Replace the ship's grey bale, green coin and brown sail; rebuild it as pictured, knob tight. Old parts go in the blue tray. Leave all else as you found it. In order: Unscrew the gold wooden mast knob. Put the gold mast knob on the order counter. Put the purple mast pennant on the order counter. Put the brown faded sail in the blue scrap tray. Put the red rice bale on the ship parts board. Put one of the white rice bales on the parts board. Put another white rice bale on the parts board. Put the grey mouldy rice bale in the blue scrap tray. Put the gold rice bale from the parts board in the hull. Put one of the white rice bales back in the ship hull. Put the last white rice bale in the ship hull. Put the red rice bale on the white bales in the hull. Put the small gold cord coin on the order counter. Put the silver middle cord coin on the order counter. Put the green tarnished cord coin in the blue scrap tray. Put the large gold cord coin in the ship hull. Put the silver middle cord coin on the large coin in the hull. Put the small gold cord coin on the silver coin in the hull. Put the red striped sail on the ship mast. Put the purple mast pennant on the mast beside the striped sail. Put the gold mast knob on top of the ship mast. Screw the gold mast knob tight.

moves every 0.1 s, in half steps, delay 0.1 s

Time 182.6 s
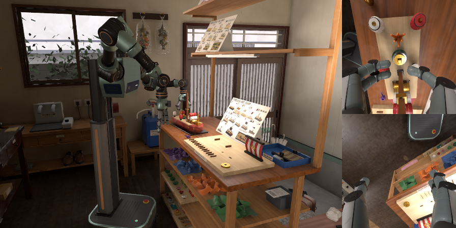C514 R488590547500600500520500598126t500425646i512574647m488574647e433475533 L526618745500600500594500533031t500524630i512476631m488477631e453566775

L500548500
L498538501
L498526501
L498512501
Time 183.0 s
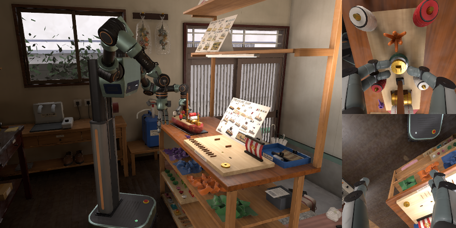C514 R488590547500600500520500598126t500425646i512574647m488574647e433475533 L527627745500600500595500532031t500524630i512476631m488476631e451572771

hold
hold
Lt500495500i500505500m500505500
hold
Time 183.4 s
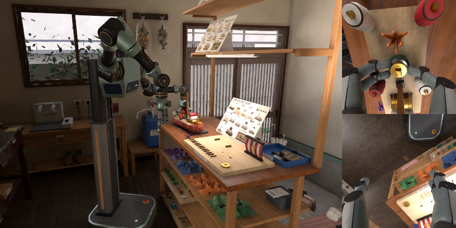C514 R488590547500600500520500598126t500425646i512574647m488574647e433475533 L527628745500600500595500532029t500523629i512477631m488477630e451573771

Li500500499
Lt500501499i500502499m500500499
Lt500500498m500501499
hold
L498498501t500499500m500501500
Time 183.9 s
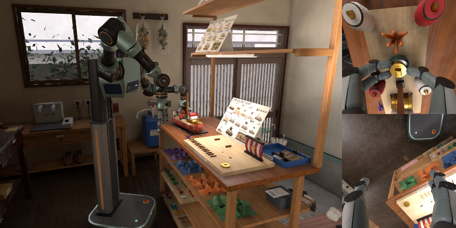C514 R488590547500600500520500598126t500425646i512574647m488574647e433475533 L527628745500600500595500532027t500523629i512478631m488479630e451573771

hold
hold
Lt500498500i500502499
L498496501
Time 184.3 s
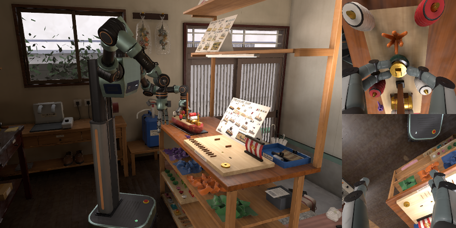C514 R488590547500600500520500598126t500425646i512574647m488574647e433475533 L527628745500600500595500532027t500522629i512478631m488478630e451573771

L498492501i500503499
L498486501m500502499
L497480499
L497482499i500501500
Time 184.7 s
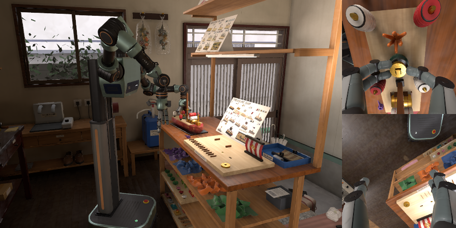C514 R488590547500600500520500598126t500425646i512574647m488574647e433475533 L527626745500600500595500532026t500522629i512480630m488478630e452571772

hold
hold
hold
L498478501
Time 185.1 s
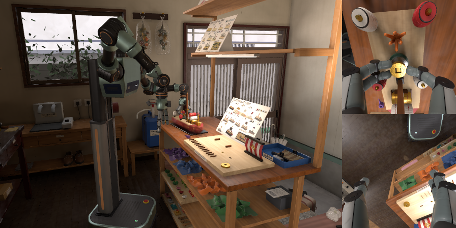C514 R488590547500600500520500598126t500425646i512574647m488574647e433475533 L527625745500600500595500532026t500522630i512479630m488479630e452571772

L499458504
L505446521499500503500
L510446543497500505500
L517460575498500507500
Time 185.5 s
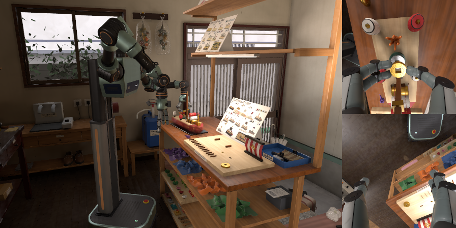C514 R488590547500600500520500598126t500425646i512574647m488574647e433475533 L528615750498600499595502532026t500522630i512479630m488479630e455561778

L518478597498500507500
L514496609497500505500
L505512610
L493530606
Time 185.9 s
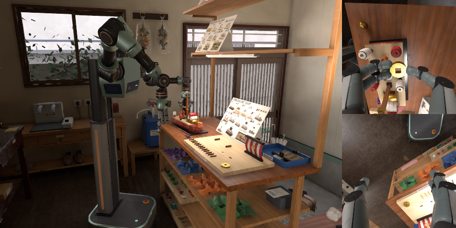C514 R488590547500600500520500598126t500425646i512574647m488574647e433475533 L532614771494600497595506532026t500522630i512479630m488479630e456551782

L483546599
L471566575501500497500
L460582551503500495500
L455590515504500494500
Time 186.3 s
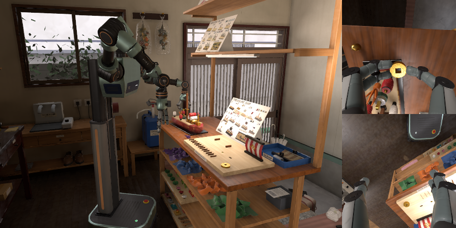C514 R488590547500600500520500598126t500425646i512574647m488574647e433475533 L526628788496600498595505532026t500522630i512479630m488479630e452549784

L456588488504500492500
L468582479504500492500
L482572485
L495552491
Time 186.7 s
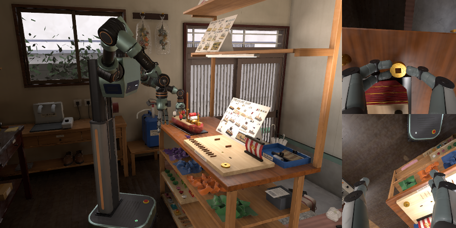C514 R488590547500600500520500598126t500425646i512574647m488574647e433475533 L520646786500600500595500532026t500522630i512479630m488479630e446558782

L499534496
L497516499
hold
hold
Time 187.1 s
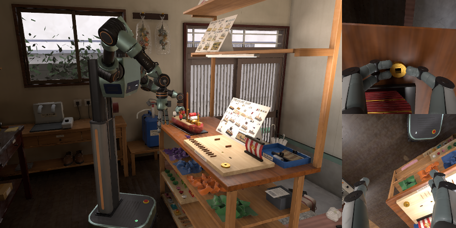C514 R488590547500600500520500598126t500425646i512574647m488574647e433475533 L520651785500600500595500532026t500522629i512480630m488479630e446563779

hold
Lm500501500
Lt500499500
Lt500501500i500499500m500499500
Lt500503500i500498500m500498500
Lt500504500i500496500m500496500
Lt500505500i500495500m500495500
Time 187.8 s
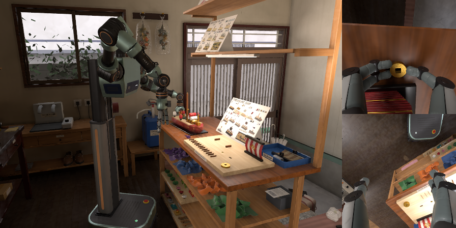C514 R488590547500600500520500598126t500425646i512574647m488574647e433475533 L520651785500600500595500532029t500524629i512478630m488477630e446563779

Lt500505501i500495500
Lt500504500
Lm500498500
Lm500499500
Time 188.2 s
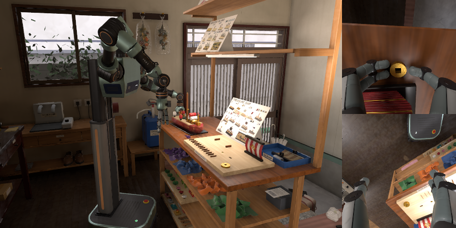C514 R488590547500600500520500598126t500425646i512574647m488574647e433475533 L520651785500600500595500532038t500528629i512473630m488473630e446563779

hold
Lt500499500
L498494501t500499500
L498474501
L500448500501500502500
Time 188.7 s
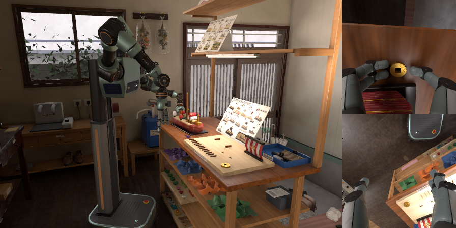C514 R488590547500600500520500598126t500425646i512574647m488574647e433475533 L520649786500600500595500532039t500528629i512473630m488472630e446561780

L503420495499500509500
L507402489499500517500
L512394479499500517500
L516398465500500513500
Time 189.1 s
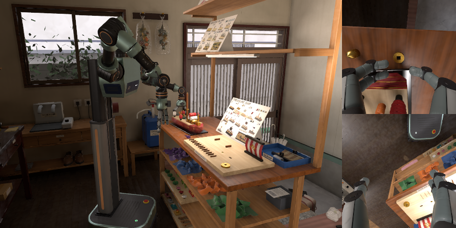C514 R488590547500600500520500598126t500425646i512574647m488574647e433475533 L522631783491600500594509532039t500528629i512473630m488472630e451550784

L518408446499500509500
L517424427
L512444411500500500500
L510464398500500494500
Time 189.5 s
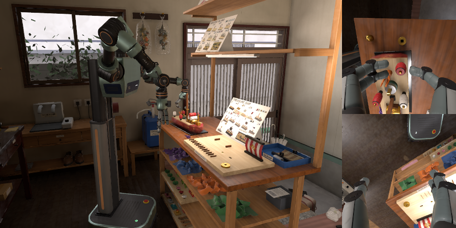C514 R488590547500600500520500598126t500425646i512574647m488574647e433475533 L526614769487599500594512532039t500528629i512473630m488472630e455550783

L505486395501500489500
L501502403500500487500
L498512420499500485500
L497514446497500486500
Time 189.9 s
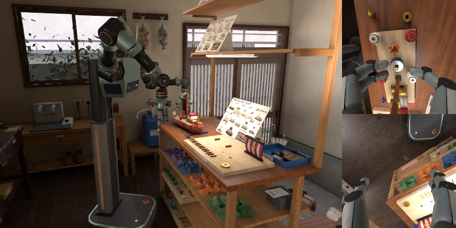C514 R488590547500600500520500598126t500425646i512574647m488574647e433475533 L527614749496600501595503532039t500528629i512473630m488472630e455562777

L497508472
L497502491499500498500
hold
hold
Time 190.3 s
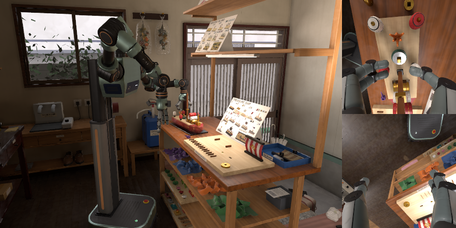C514 R488590547500600500520500598126t500425646i512574647m488574647e433475533 L527615745500600500595500532039t500528629i512473630m488472630e454564776

L499522503
L501544502
L498556501
L498556501
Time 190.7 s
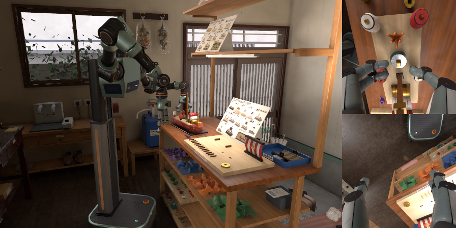C514 R488590547500600500520500598126t500425646i512574647m488574647e433475533 L527623745499600500595501532039t500528629i512473630m488472630e453570773

L498546501
L497530499
L497514499
hold
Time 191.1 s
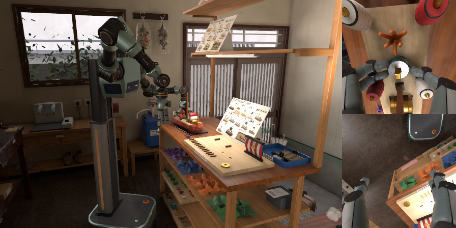C514 R488590547500600500520500598126t500425646i512574647m488574647e433475533 L527630745499600500595500532039t500528629i512473630m488473630e451575769

L498500501
Lm500500501
Li500499501
Lt500496501i500503501m500504501
Lt500495500i500504500
Li500505500m500505500
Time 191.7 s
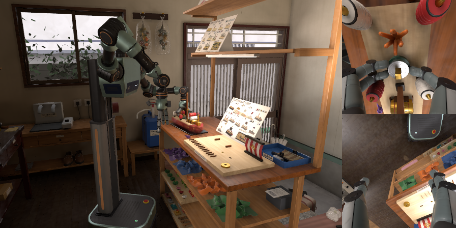C514 R488590547500600500520500598126t500425646i512574647m488574647e433475533 L527630745500600500595500532035t500526630i512475630m488474631e451575769

Lt500501500i500501500m500501500
L501500502t500499499m500502499
hold
Li500502500
L498498501t500498499m500502500
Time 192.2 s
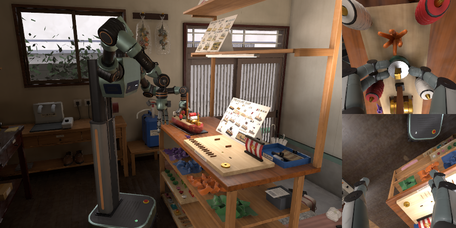C514 R488590547500600500520500598126t500425646i512574647m488574647e433475533 L527630745500600500595500532034t500526629i512475630m488475630e451575769

hold
hold
L498496501
L498492501
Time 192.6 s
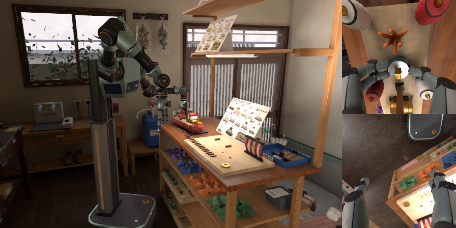C514 R488590547500600500520500598126t500425646i512574647m488574647e433475533 L527630745500600500595500532034t500526629i512475631m488475631e451575769

L498484501
L498474501
L498470501
L498478501
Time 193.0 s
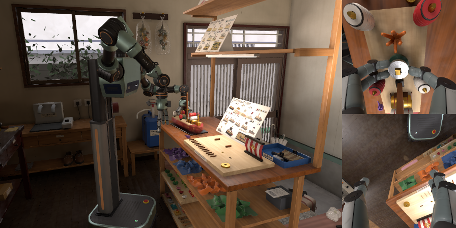C514 R488590547500600500520500598126t500425646i512574647m488574647e433475533 L527626746500600500595500532034t500526629i512475631m488475631e452572771

hold
hold
hold
L498480501
L501460502500496500500
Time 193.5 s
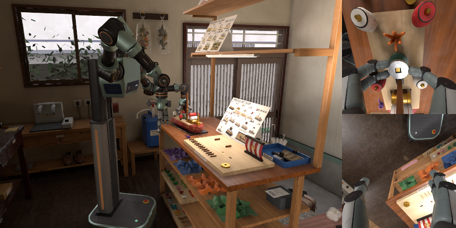C514 R488590547500600500520500598126t500425646i512574647m488574647e433475533 L527625745500600500595500532034t500526629i512475631m488475631e452570772

L510454509496480501500
L523462520494462502500
L542474537493444504500
L555486549496434506500
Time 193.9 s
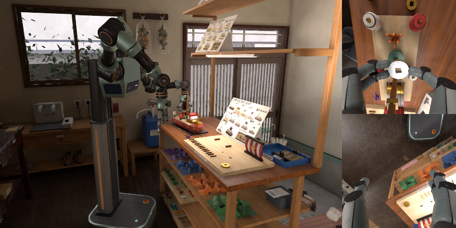C514 R488590547500600500520500598126t500425646i512574647m488574647e433475533 L531617748499600498587502549034t500526629i512476631m488475631e457567774

L561502555497426505500
L560522552499426504500
L553540545501426504500
L549554540503426503500
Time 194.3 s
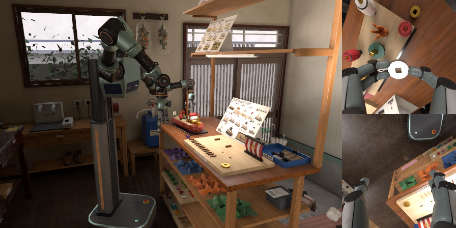C514 R488590547500600500520500598126t500425646i512574647m488574647e433475533 L544619759497600494550507586034t500526629i512476631m488475631e468571765

L544562531507426502500
L539570523509426501500
L530572513510428499500
L520576508509430497500
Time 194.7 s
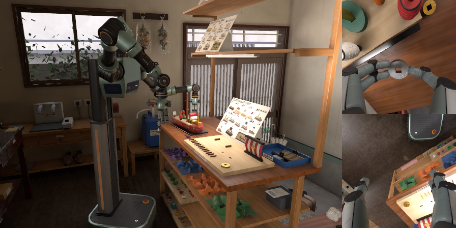C514 R488590547500600500520500598126t500425646i512574647m488574647e433475533 L553633765497600496499504600034t500526629i512476631m488475631e476575755

L510572505509452495500
L503566501505474496500
L500550500503490497500
L498534501t500499500i500502498m500502499
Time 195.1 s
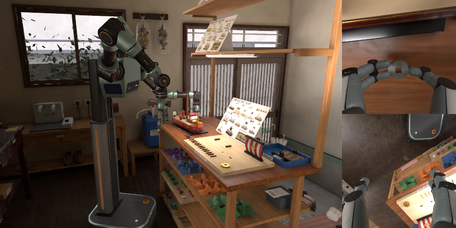C514 R488590547500600500520500598126t500425646i512574647m488574647e433475533 L555647766499600499469500595034t500526629i512476631m488475631e479577749

L497516499
hold
hold
Li500501500
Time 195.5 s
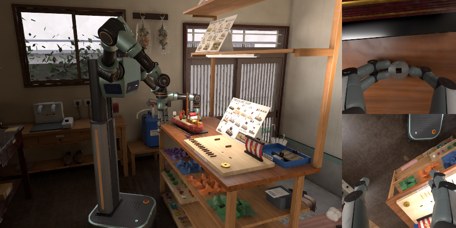C514 R488590547500600500520500598126t500425646i512574647m488574647e433475533 L555651766500600500468500595034t500527629i512476630m488475630e479578749

Lt500499500m500501500
Lt500501500i500499500m500499500
Lt500502500i500498500m500498500
Lt500504500i500496500m500496500
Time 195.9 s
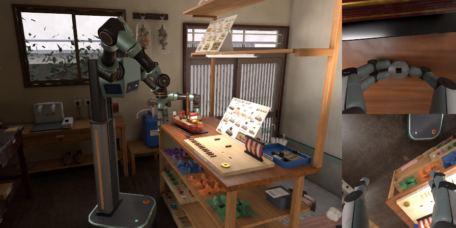C514 R488590547500600500520500598126t500425646i512574647m488574647e433475533 L555651766500600500468500595035t500527629i512475630m488475630e479578749

Lt500505500i500495500m500495500
Lt500506500i500495500m500494500
Lt500505500i500496500m500494500
Lt500504501
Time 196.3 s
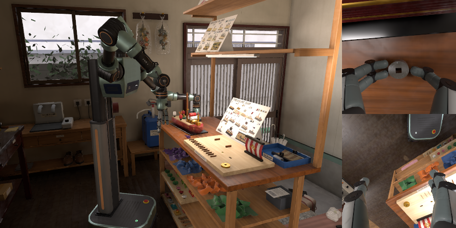C514 R488590547500600500520500598126t500425646i512574647m488574647e433475533 L555651766500600500468500595045t500533629i512470630m488470630e479578749

Lt500501500m500496500
Lt500499500
L498498501m500501500
L498494501
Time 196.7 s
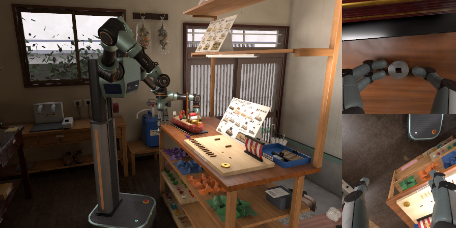C514 R488590547500600500520500598126t500425646i512574647m488574647e433475533 L555651766500600500468500595049t500534629i512469630m488466630e479578749

L498472501500504500500m500502501
L496446501498512501500
L491424503494536500500
L480416504490560501500
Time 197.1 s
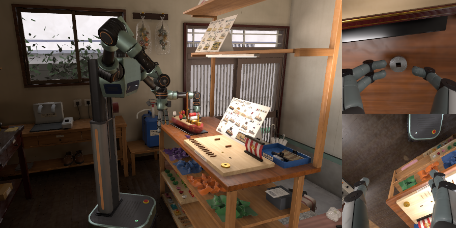C514 R488590547500600500520500598126t500425646i512574647m488574647e433475533 L555641766500600498480502598048t500533629i512469630m488468631e477576753

L468412500489574499500
L460410494491578497500
L450416483492578496500
L444422470495578497500
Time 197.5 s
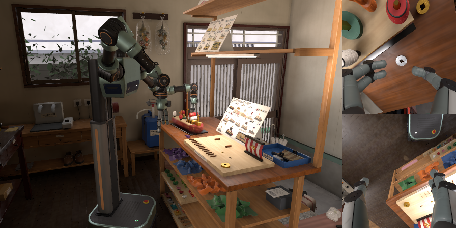C514 R488590547500600500520500598126t500425646i512574647m488574647e433475533 L547623765499600493534507594048t500533629i512469630m488468631e468570765

L436436454499578496500
L432452443503576495500
L429474433504578494500
L435494431505572496500
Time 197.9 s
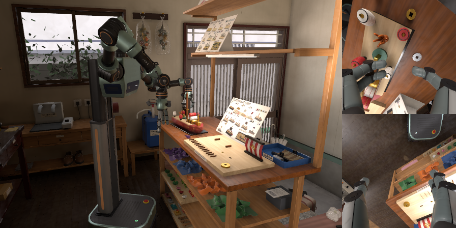C514 R488590547500600500520500598126t500425646i512574647m488574647e433475533 L534613754499600496579503561048t500533629i512469630m488468631e458562777

L449508443506558498500
L469514464506540498500
L485510482504522499500
hold
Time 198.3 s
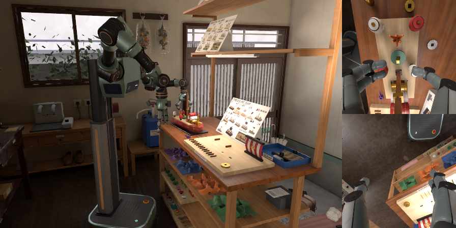C514 R488590547500600500520500598126t500425646i512574647m488574647e433475533 L527615745500600500595500532048t500533629i512469630m488468631e454563777

hold
hold
L498516501
L500534500
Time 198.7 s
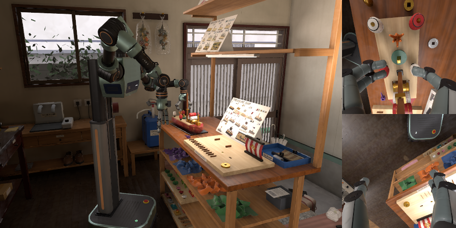C514 R488590547500600500520500598126t500425646i512574647m488574647e433475533 L527616746500600500595500532048t500533629i512469630m488468631e454564776

L499550498498500501500
L500552500
L498550501
L498542501
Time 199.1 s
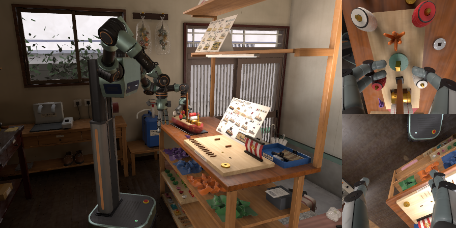C514 R488590547500600500520500598126t500425646i512574647m488574647e433475533 L527627746499600499595501532048t500533629i512469630m488468631e452572771

L496532499
L497522499
L498510501
hold
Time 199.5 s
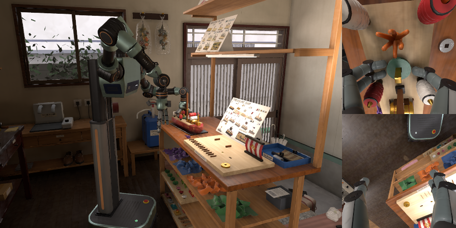C514 R488590547500600500520500598126t500425646i512574647m488574647e433475533 L527633745500600499595501532048t500533629i512469630m488468631e451576768

hold
L498500501t500495500i500504500m500505500
hold
Lt500496500i500504500m500505500
Li500500501m500501500
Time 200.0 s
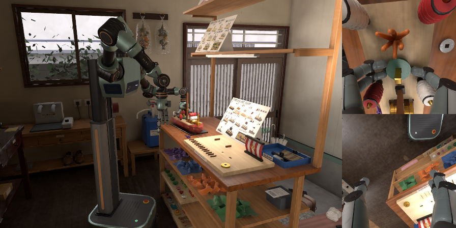C514 R488590547500600500520500598126t500425646i512574647m488574647e433475533 L527633745500600499595501532042t500531630i512471630m488471631e451576768

Lt500497499i500501500m500501500
hold
Lt500496499
Lm500502499
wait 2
L498498501
hold
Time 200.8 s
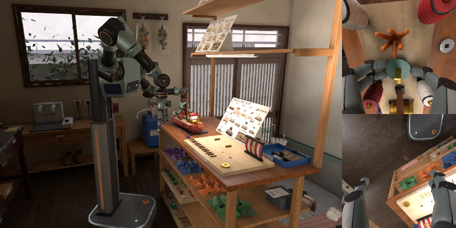C514 R488590547500600500520500598126t500425646i512574647m488574647e433475533 L527633745500600500595501532042t500530629i512471630m488470630e451576768

hold
hold
L498494501
L498492501
